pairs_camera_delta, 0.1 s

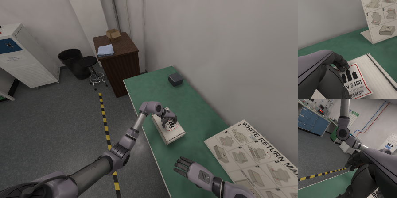R 174 375 502, -29 40 87, -81 -59 0, 74, tips 16 3 125, 25 91 126, 5 92 125, -15 91 122, -37 91 109. L 152 184 729, 9 82 57, -89 33 -32, 78, tips 15 2 123, 24 -90 125, 5 -90 125, -14 -82 120, -37 -88 109. Base. Camera 1649, 0 -58 -81

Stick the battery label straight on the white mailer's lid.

R: position x=+0 y=+0 z=+0 grip=-1 thumb thumb_x=+0 thumb_y=+0 thumb_z=+0 index index_x=+0 index_y=+0 index_z=+0 middle middle_x=+0 middle_y=+0 middle_z=+0 ring ring_x=+0 ring_y=+0 ring_z=+0 little little_x=+0 little_y=-1 little_z=+1 | L: position x=-7 y=+6 z=+2 rotation rx=-1.0 ry=-0.9 rz=+1.0 grip=-3 thumb thumb_x=+0 thumb_y=-4 thumb_z=+1 index index_x=+0 index_y=+0 index_z=+0 middle middle_x=+0 middle_y=+0 middle_z=+0 ring ring_x=-2 ring_y=-20 ring_z=+0 little little_x=-1 little_y=-2 little_z=-1 | base forward=+0 left=+0 turn_left=+0.0
